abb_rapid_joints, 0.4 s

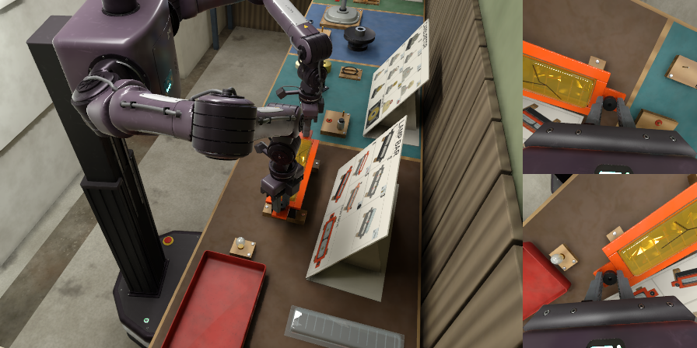R joints 110 31 -131 112 -56 5 -152, 420 -146 110, 0 0 -100, 67 75 0, 24. L joints 91 36 -107 94 -74 0 151, 488 170 110, -1 0 -100, -6 100 0, 24. Torso joints 823. Base. Camera 416 -850 950, -5 69 -72, 100 7 0
T_ROB_R: MoveAbsJ [109.8,31.3,-131.1,112.2,-55.6,4.6,-152.0], vmax, fine, tool0;
T_ROB_R: g_MoveTo 24.4;
T_ROB_L: MoveAbsJ [91.5,36.4,-107.4,93.9,-73.7,0.3,150.6], vmax, fine, tool0;
T_ROB_L: g_MoveTo 24.4;
Set_torso [823.3];
Set_base [0.0,0.0,0.0];

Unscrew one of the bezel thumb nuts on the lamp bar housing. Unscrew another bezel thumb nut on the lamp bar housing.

T_ROB_R: MoveAbsJ [109.8,31.3,-131.2,112.2,-55.6,4.7,-152.1], vmax, fine, tool0;
T_ROB_R: g_MoveTo 39.4;
T_ROB_L: MoveAbsJ [91.5,36.4,-107.4,94.1,-73.5,-0.1,150.3], vmax, fine, tool0;
T_ROB_L: g_MoveTo 39.4;
